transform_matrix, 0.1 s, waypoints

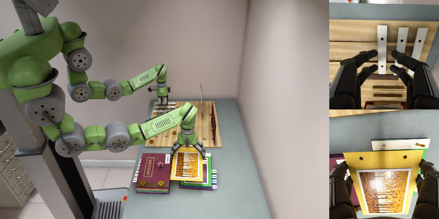R 561 -60 69, 0 0 -100, 98 -19 0, 126, tips 18 -77 144, 18 75 145, -18 76 145, -18 -77 144. L 464 395 63, 0 0 -100, 14 99 0, 27, tips 18 21 147, 18 -21 147, -18 -21 147, -18 21 147. Base. Camera 465 -847 904, 0 82 -57, 100 -5 -7
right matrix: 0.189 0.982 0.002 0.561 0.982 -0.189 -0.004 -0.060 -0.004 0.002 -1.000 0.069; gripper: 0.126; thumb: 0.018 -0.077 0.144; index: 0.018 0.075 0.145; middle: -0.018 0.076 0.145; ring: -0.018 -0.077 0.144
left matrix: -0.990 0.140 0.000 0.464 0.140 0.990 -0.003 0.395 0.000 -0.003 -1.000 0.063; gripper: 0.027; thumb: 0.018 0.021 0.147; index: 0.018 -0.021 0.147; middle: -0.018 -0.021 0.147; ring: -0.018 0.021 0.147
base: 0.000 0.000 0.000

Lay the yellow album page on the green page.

right matrix: 0.186 0.982 0.002 0.569 0.982 -0.186 -0.002 -0.058 -0.001 0.002 -1.000 0.069; gripper: 0.122; thumb: 0.018 -0.066 0.148; index: 0.018 0.056 0.151; middle: -0.018 0.055 0.151; ring: -0.018 -0.056 0.151
left matrix: -0.989 0.148 -0.004 0.464 0.148 0.989 -0.008 0.395 0.003 -0.008 -1.000 0.063; gripper: 0.026; thumb: 0.019 0.021 0.147; index: 0.018 -0.022 0.147; middle: -0.018 -0.022 0.147
